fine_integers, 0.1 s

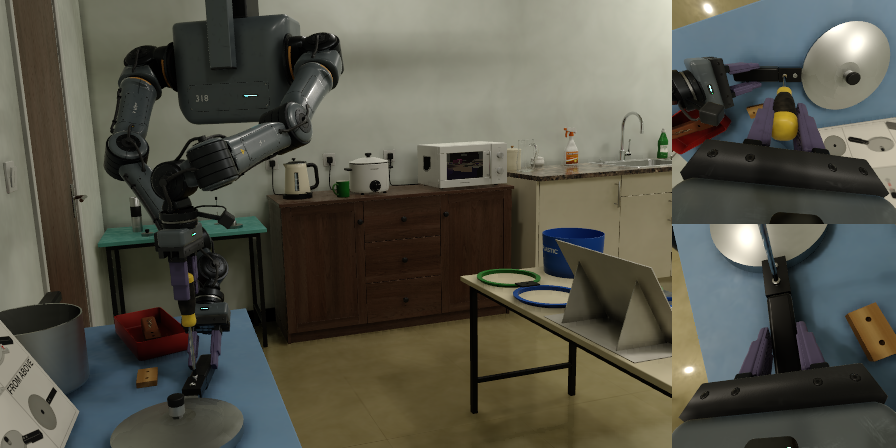R 526 75 35, 65 15 -74, 23 -97 0, 34. L 602 89 209, -1 0 -100, 100 4 -1, 29. Base. Camera 1608 592 513, -96 -20 -17, -20 98 -4
52615,7472,3472,-28432,-3293,-10935,3421,60220,8880,20916,-21743,-22593,87,2854,0,0,0

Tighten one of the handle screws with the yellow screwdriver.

52580,7466,3400,-28442,-3317,-10895,0,60176,8966,20716,-26769,-16307,61,0,5,-7,1
